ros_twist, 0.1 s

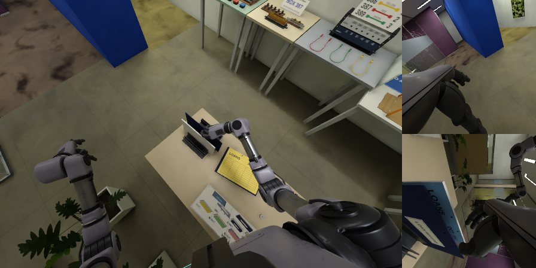R 499 -176 1048, 72 26 -64, -35 94 0, 40, tips 15 20 124, 23 75 125, 5 74 125, -11 40 66, -27 37 59. L 574 433 1165, 14 -6 -99, -92 -39 -10, 96, tips 15 12 123, 26 -105 124, 5 -106 125, -16 -106 122, -40 -102 103. Base. Camera 211 -21 1819, 33 -13 -93, -37 -93 0

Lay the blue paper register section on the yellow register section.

right_twist: {linear: {x: 0.000, y: 0.000, z: 0.000}, angular: {x: 0.00, y: 0.00, z: 0.00}}
right_gripper: {position: 0.040}
right_thumb: {thumb_x: 0.000, thumb_y: 0.000, thumb_z: 0.000}
right_index: {index_x: 0.000, index_y: 0.000, index_z: 0.000}
right_middle: {middle_x: 0.000, middle_y: 0.000, middle_z: 0.000}
right_ring: {ring_x: 0.000, ring_y: 0.000, ring_z: 0.000}
right_little: {little_x: 0.000, little_y: 0.000, little_z: 0.000}
left_twist: {linear: {x: 0.000, y: 0.000, z: 0.000}, angular: {x: 0.00, y: 0.00, z: 0.00}}
left_gripper: {position: 0.096}
left_thumb: {thumb_x: 0.000, thumb_y: 0.000, thumb_z: 0.000}
left_index: {index_x: 0.000, index_y: 0.000, index_z: 0.000}
left_middle: {middle_x: 0.000, middle_y: 0.000, middle_z: 0.000}
left_ring: {ring_x: 0.000, ring_y: 0.000, ring_z: 0.000}
left_little: {little_x: 0.000, little_y: 0.000, little_z: 0.000}
cmd_vel: {linear: {x: -0.146, y: -0.028}, angular: {z: 0.30}}
